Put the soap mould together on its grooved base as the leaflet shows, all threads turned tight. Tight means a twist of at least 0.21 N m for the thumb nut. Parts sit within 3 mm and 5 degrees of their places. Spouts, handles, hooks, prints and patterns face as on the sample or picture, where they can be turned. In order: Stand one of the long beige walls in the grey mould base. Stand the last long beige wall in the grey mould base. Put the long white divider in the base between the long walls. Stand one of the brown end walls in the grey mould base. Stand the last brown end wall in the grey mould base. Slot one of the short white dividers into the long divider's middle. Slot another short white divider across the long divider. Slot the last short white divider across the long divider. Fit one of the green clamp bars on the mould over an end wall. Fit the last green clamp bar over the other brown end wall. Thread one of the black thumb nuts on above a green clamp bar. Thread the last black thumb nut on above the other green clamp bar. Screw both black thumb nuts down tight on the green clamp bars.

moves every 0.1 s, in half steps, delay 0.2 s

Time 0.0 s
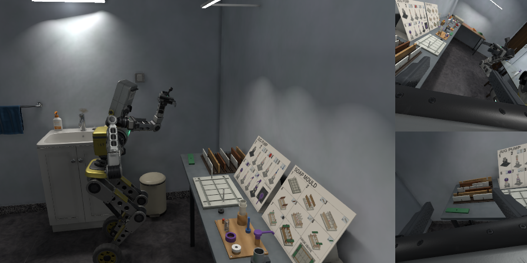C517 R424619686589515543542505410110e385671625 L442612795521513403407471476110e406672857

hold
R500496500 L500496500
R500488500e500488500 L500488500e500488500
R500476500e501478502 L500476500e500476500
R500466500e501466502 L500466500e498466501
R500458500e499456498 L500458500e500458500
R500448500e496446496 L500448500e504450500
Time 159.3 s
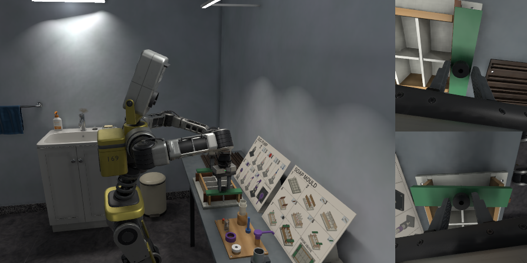C517 R534682594501600500416501447039e525595530 L521682662500600500474500597039e453611680

R500500500498392501500 L500500500500396500500
R500500500500390500500 L502500499500396500500
R500500500500390500500 L500500500500394500500
R500500500500392500500 L500500500500394500500
R500500500500392500500 L500500500500396500500
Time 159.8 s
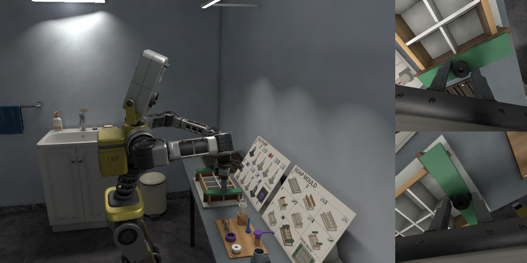C517 R534682594500600500502500400039e525598529 L521682662500600500405500531039e453612680

R500500500500390500500e500500496 L500500500500396500500
R500500500500390500500 L500500500500396500500e498498501
R500500500500390500500 L500500500500396500500
R500500500500392500500 L500500500500394500500
R500500500500392500500 L500502500500394500500
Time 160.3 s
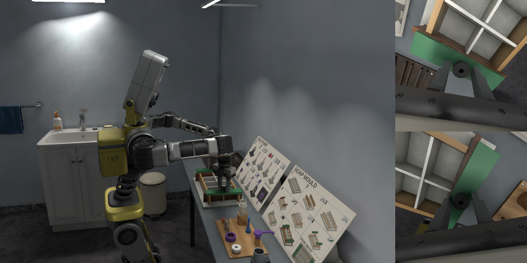C517 R534682594500600500587500451039e526599528 L521682662500600500421500438039e452612680

R500500500500390500500 L500500500500396500500
R500502500500390500500 L500500500500396500500
R500500500500392500500 L500500500500396500500e500500500
R500500500500392500500 L500500500500396500500
R500500500500390500500 L500500500500394500500
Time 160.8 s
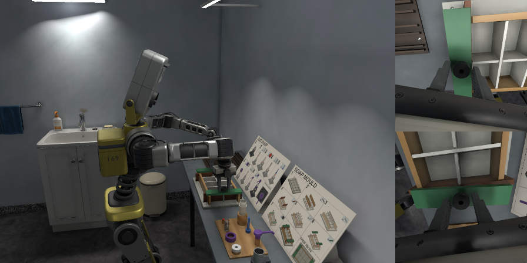C517 R534682594500600500587500549039e526601527 L521682662500600500508500400039e452613680

R500500500500390500500 L499500498500394500500
R500500500500392500500 L500500500500396500500
R500500500500392500500e500498500 L500500500500396500500e500500500
R500500500500390500500 L500500500500396500500
R500500500500400500500 L500500500500406500500
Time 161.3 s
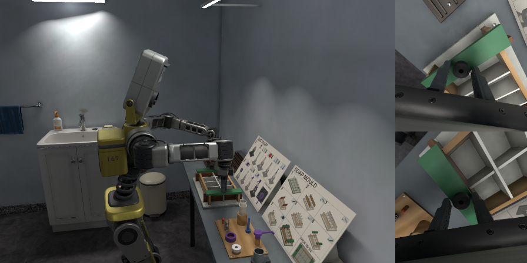C517 R534682594500600500504500600039e526603526 L521682662500600500588500452039e452614680

R500500500500442500500 L500500500498442501500
R500500500500480500500
hold
hold
R500500500500502500461 L500500500500500500461
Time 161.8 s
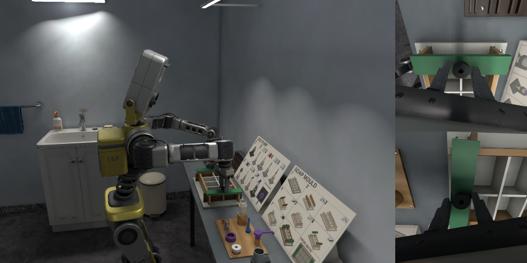C517 R534682594500600500457500590039e526603526 L521682662500600499600500496039e452615680

hold
hold
hold
R500500500499510498500 L500500500500510500500
R500500500499550498500 L500500500500548500500
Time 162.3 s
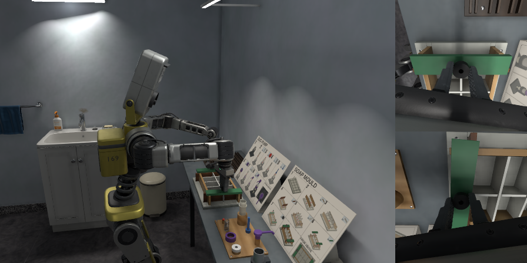C517 R534682594500600501458499591029e526603526 L521682662500600499600500496029e452615680

R500500500500590500500 L500500500502586499500
R500500500500606500500 L500500500502602499500
R500500500500608500500e500490504 L500500500500606500500
R500500500500610500500 L500500500500606500500e503490501
R500500500500610500500 L500500500500604500500
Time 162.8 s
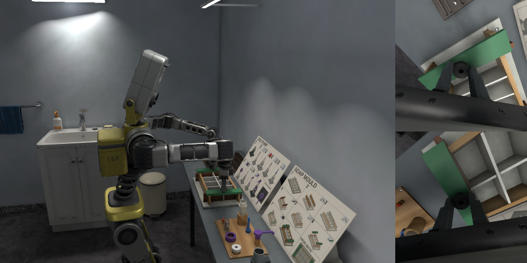C517 R534682594501600500532499595029e526602527 L521682662500600500571500430029e452614680

R500500500500610500500 L500500500500604500500
R500500500501610502500 L500500500500606500500
R500500500501610502500 L500500500500606500500
R500500500500610500500 L500500500500604500500
R500500500500608500500 L500500500500604500500
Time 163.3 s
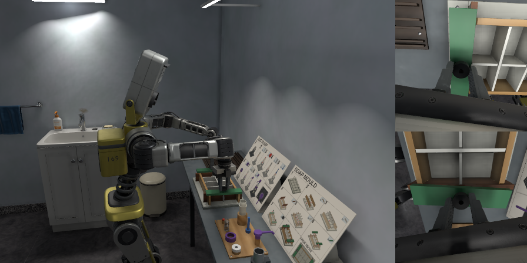C517 R534682594500600500598500521029e526601527 L521682662500600500480500402029e453613680

R500500500500608500500 L500500500500604500500
R500500500500610500500e498488505 L500500500500606500500
R500500500500610500500 L501500502500606500500
R500500500502610499500 L501500502500604500500
R500500500502610499500 L501500502500604500500
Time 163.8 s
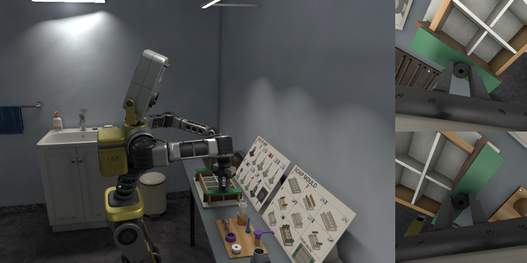C517 R534682594500600500575500434029e526600528 L521682662500600500411500454029e453612680

R500500500501610502500 L501500502500604500500e503490501
R500500500501610502500 L501500502500604500500
R502500499500610500500e498490505 L501500502500606500500
R502500499502610499500 L501500502500606500500
R502500499502610499500 L501500502500604500500
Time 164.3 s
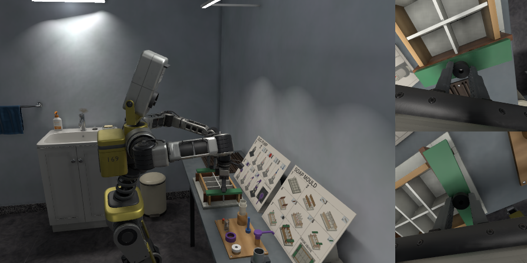C517 R534682594500600500472500404029e525597529 L521682662500600500418500557029e453611680

R502500499502608499500 L501500502500604500500
R502500499502608499500e498488505 L501500502500604500500
R502500499502600499500 L501500502500596500500
R502500499500560500500 L501500502500558500500
R502500499500520500500
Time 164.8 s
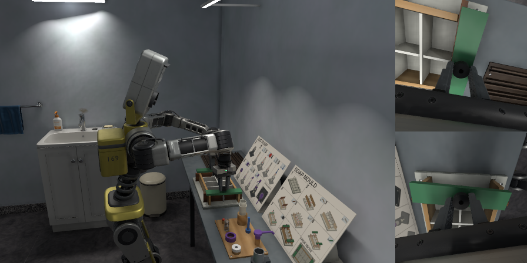C517 R534682594500600500404500472029e525595530 L521682662500600500500500600029e453610680

hold
hold
R502500499500500500510 L500500500500500500510
hold
hold
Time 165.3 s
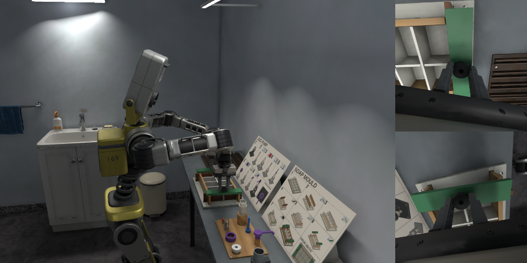C517 R534682594500600500402500481034e524594531 L521682662500600500508500600033e453610680

R498500501
R498500501500488500500 L500500500500488500500
R498500501500448500500 L500500500500452500500
R500502500500410500500 L500500500500414500500
R500502500500394500500 L500500500498398501500
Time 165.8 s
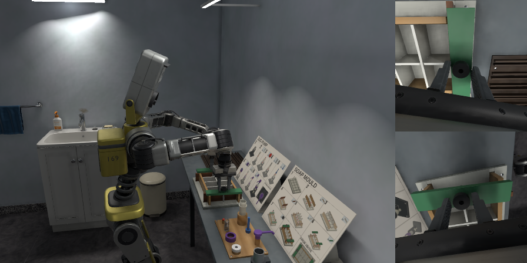C517 R534682594500600500404500473039e525594530 L521682662500600500500500600039e453610680

R502500499500392500500 L500500500498396501500
R500500500500392500500 L500500500500396500500
R500500500500390500500 L500502500500396500500
R500500500500390500500e502500499 L500502500500396500500e504496500
R500500500502390499500 L500500500500396500500
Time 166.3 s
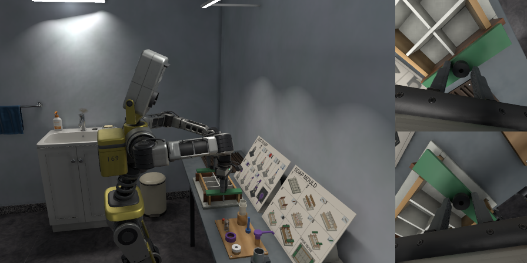C517 R534682594500600500481500402039e525598529 L521682662500600500413500550039e452612680

R500498500502390499500 L500498500500396500500
R500500500499392498500 L500500500500396500500
R500500500499392498500 L500500500500396500500
R500500500500390500500 L500500500500396500500
R500500500500390500500 L500500500500396500500
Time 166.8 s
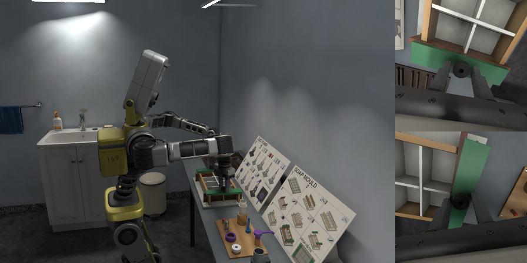C517 R534682594501600500574500433039e526599528 L521682662500600500410500456039e452612680

R500500500500392500500 L500500500500396500500
R500500500500392500500 L500500500500396500500
R500500500500390500500 L500500500500396500500
R500500500499390498500 L500500500500396500500e500500500
R500500500499390498500 L500500500500396500500
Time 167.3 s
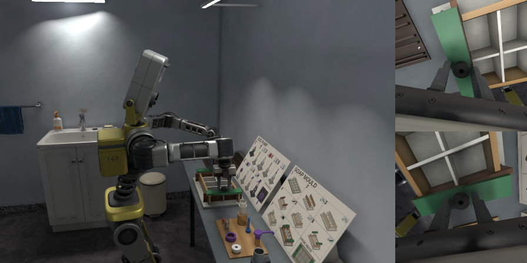C517 R534682594500600501596500529039e526602527 L521682662500600500487500401039e452613680

R500500500498390501500 L500500500500396500500
R500502500498392501500e501498502 L500500500500396500500
R498500501500392500500 L500500500500396500500e500502500
R500498500500390500500 L500500500500396500500
R500500500500390500500 L500500500500396500500
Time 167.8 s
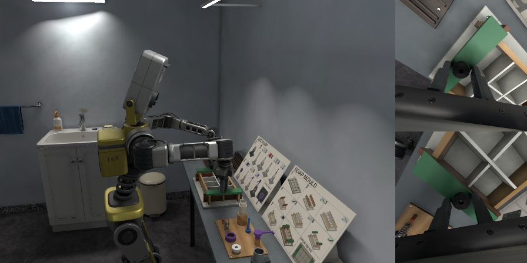C517 R534683594500600500534500594039e526602527 L521682662500600500569500427039e452614680

R500502500500400500500 L500500500498406501500
R500500500500440500500 L500500500498442501500
hold
hold
R500500500500500500461 L502500499500500500461
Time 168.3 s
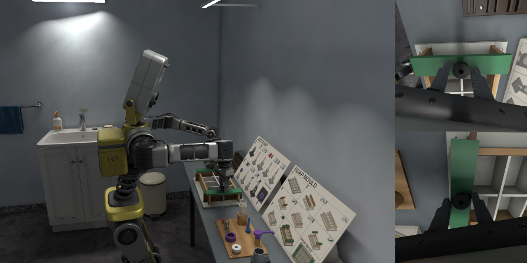C517 R534682594500600500457500590039e526603526 L521682662500600499600500494039e452615680

hold
L500500500
hold
R500500500500502500500 L500500500500502500500
R500500500500530500500 L500500500500528500500
R500500500500574500500 L500500500500570500500
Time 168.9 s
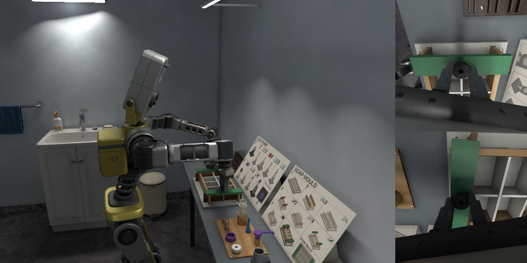C517 R534682594500600500457500590028e526603526 L521682662500600499600500494029e452615680

R500500500500600500500 L500500500502596499500e503490501
R500500500500608500500 L500500500502602499500
R500500500500608500500 L500500500500604500500
R500500500500608500500 L500500500500606500500
R500500500500610500500e501490502 L500500500500604500500
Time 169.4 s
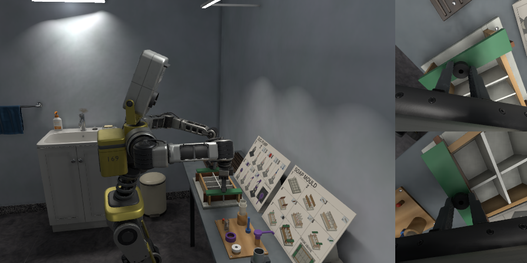C517 R534682594500600500523500597028e526603527 L521682662500600500577500436029e452614680

R500500500500610500500 L500500500500604500500
R500500500500610500500 L500500500500604500500
R500500500502610499500 L498500501500604500500
R500500500502610499500 L498500501500604500500
R500500500502608499500 L498500501500604500500
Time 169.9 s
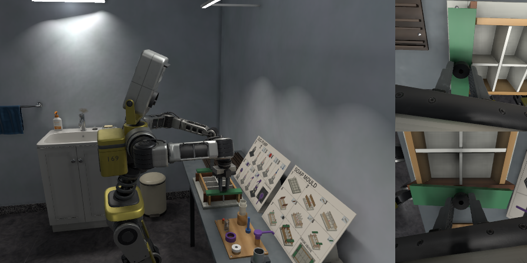C517 R534682594500600500595500531028e526601527 L521682662500600500489500401029e453613680

R500500500502608499500e499490503 L498500501500604500500
R500500500502610499500 L499500503500604500500e503490501
R500500500500610500500 L499500503500604500500
R500500500500610500500 L501500502500604500500
R500500500500610500500 L501500502500604500500
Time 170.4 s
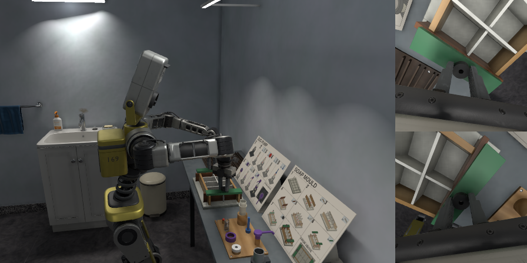C517 R534683594500600500568500427028e525599528 L521682662500600500407500463029e453612680

R500500500502610499500 L501500502500604500500
R500500500502608499500 L501500502500604500500
R500500500502608499500 L501500502500604500500
R500500500502610499500e498486505 L501500502500604500500
R500500500502610499500 L501500502500604500500
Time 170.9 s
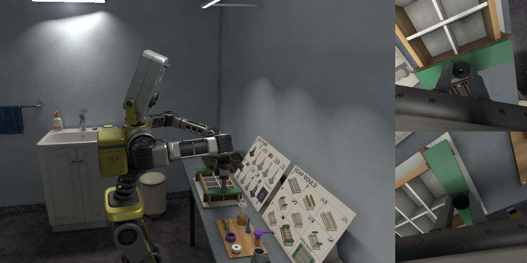C517 R534683594500600500482500402028e525598529 L521683662500600500413500549029e453611680

R500500500502610499500 L501500502500604500500
R500500500502608499500 L501500502500604500500
R500500500502580499500 L501500502500578500500
R500500500502536499500 L501500502500536500500
hold
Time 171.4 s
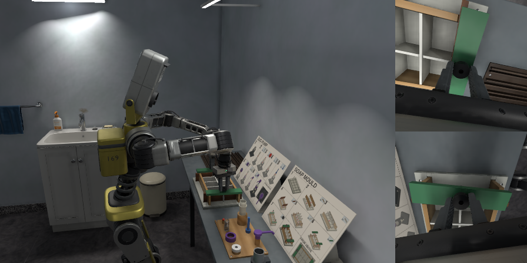C517 R534683594500600500404500471028e525595530 L521683662500600500499500600029e453611680

hold
R500500500500500500511 L501500502500498500510
hold
L502500499
R502500499
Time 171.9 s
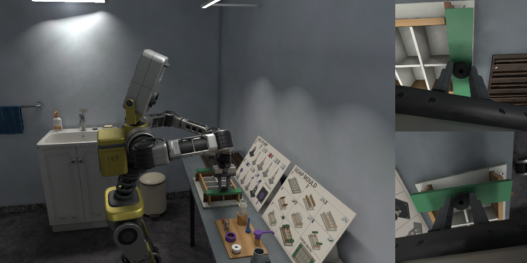C517 R534683594500600500402500480039e525595530 L521683663500600500508500600039e453611680

R502500499502490499500 L499500498500490500500
R500500500500450500500 L500500500500452500500
R500500500500410500500 L500500500500416500500
R500500500500394500500 L500500500500400500500
R500500500500392500500 L500500500500396500500e498498501
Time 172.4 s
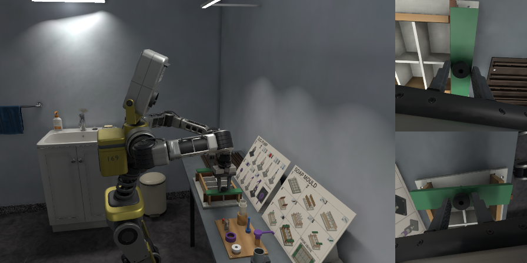C517 R534683594500600500410500456039e525596530 L521683662500600500483500599039e453611680

R500502500500392500500 L500500500500396500500
R500500500500392500500 L500500500500396500500
R500500500499390498500e500502500 L500500500500396500500
R500500500500390500500 L500500500500396500500
R498500501500392500500 L500500500500396500500
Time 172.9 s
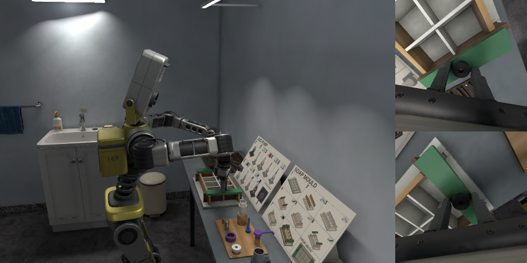C517 R534683594500600500491500400039e525598528 L521683662500600500409500541039e453612680

R500500500500392500500 L500500500500398500500
R500500500500390500500 L500500500500398500500
R502500499500390500500 L500500500500396500500e498498501
R500500500500392500500 L500500500500396500500
R500500500500392500500 L500500500500396500500
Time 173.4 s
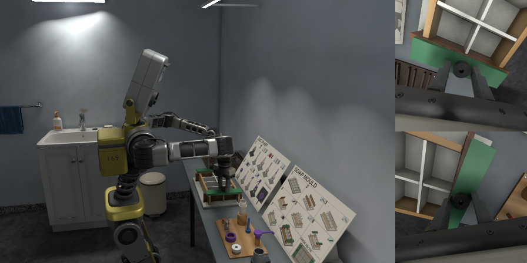C517 R534683594500600500574500433039e526600528 L521682662500600500410500456039e453613680

R500500500500392500500 L500500500500396500500
R500500500500390500500 L500500500500396500500
R500500500500390500500e501500502 L500500500500396500500
R500500500500392500500 L500500500500396500500e498500501
R500500500500392500500 L500500500500396500500
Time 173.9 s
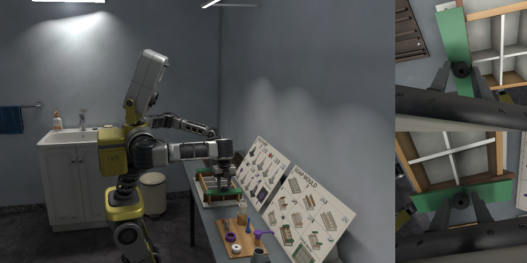C517 R534683594500600500596500529039e526602527 L521683662500600500486500401039e452613680

R500500500500390500500 L500500500500396500500
R500500500500390500500 L500502500500398500500
R501500502500392500500 L500500500500398500500
R500500500500392500500 L500500500500396500500e500500500
R500500500500402500500 L500500500500406500500
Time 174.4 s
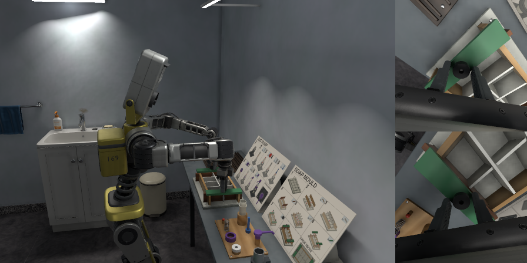C517 R534683594500600500514500599039e526603526 L521683662500600500581500441039e452614680

R500500500500440500500 L500500500500444500500
hold
hold
R500500500500504500527 L500500500500500500500
R500500500500526500500
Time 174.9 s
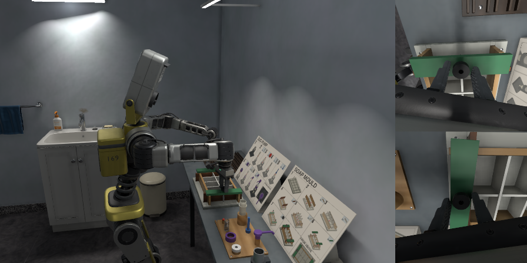C517 R534683594500600501458500591039e526604526 L521683663500600500600500491039e452614680

R500502500500546500500
R500508500500536500500
R500514500
R500516500
R500516500
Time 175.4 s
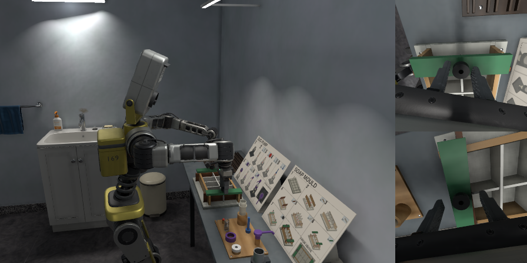C517 R534683594500600501481500598066e526604526 L521683663500600500600500491039e452614680

hold
hold
hold
R500500500500500500460
R500500500500500500460
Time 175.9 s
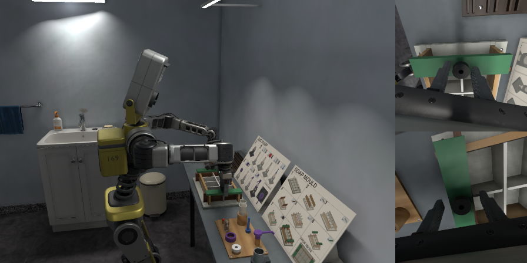C517 R534686594500600500481500598066e526606527 L521683663500600500600500491039e452614680

R500500500500500500460
R500500500500500500490
R500500500500500500490
R500500500500500500490
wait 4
R500500500500500500511
hold
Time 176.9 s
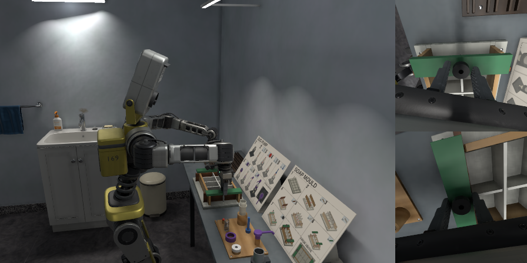C517 R534686594500600500481500598040e526606527 L521683663500600500600500491039e452614680

hold
hold
R500492500
R500480500
R500476500500486500500
R500488500500460500500
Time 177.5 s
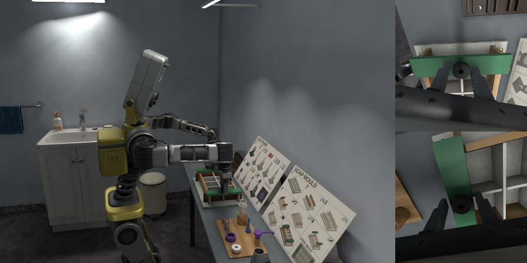C517 R534684594500600500481500598051e526605526 L521683663500600500600500491039e452614680

R500498500500458500500
R500500500500478500500
hold
R500500500
hold
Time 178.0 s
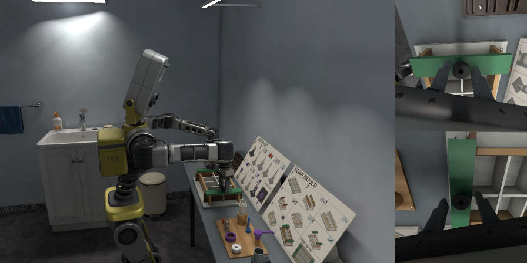C517 R534683594500600501459500591051e526604526 L521683663500600500600500491039e452614680

R500500500500500500460 L500500500500500500461
R500500500500500500460
R500500500500500500460
R500500500500500500471
hold
hold
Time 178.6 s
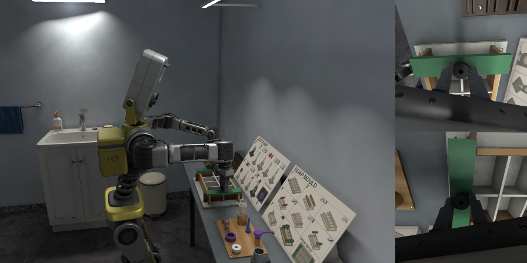C517 R534683594500600501459499591029e526604526 L521683663500600500600500491029e452614680

R500500500500524500500e500494504 L500500500500524500500
R500500500500568500500 L500500500500564500500
R500500500500598500500 L500500500500592500500
R500500500500608500500 L499500498500602500500e506490499
R500500500500610500500 L499500498500604500500
R500500500500608500500 L500500500500604500500
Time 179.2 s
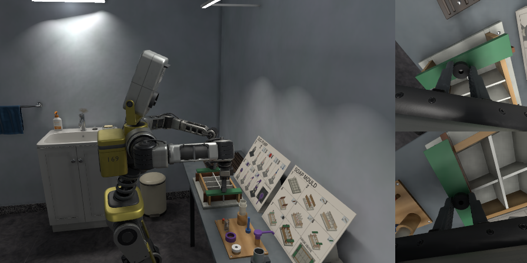C517 R534683594500600500521499598029e526603526 L521683662500600500577500436029e452614680

R500500500500608500500 L500500500500602500500
R500500500500610500500 L498500501500602500500
R500500500500610500500e502492504 L498500501500604500500
R500500500500610500500 L498500501500606500500
R500500500500610500500 L500500500500606500500
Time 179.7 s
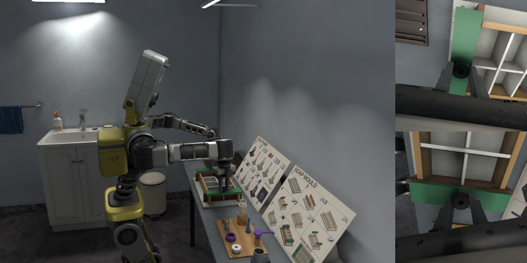C517 R534683594501600500594499533029e526602527 L521683662500600499491499400029e452613680

R500500500500610500500 L500500500502606499500
R500502500500612500500e498490505 L500500500500606500500
R500502500502614499500 L500500500500608500500
R500502500502614499500 L500500500499608498500
R500500500500612500500 L500500500500606500500
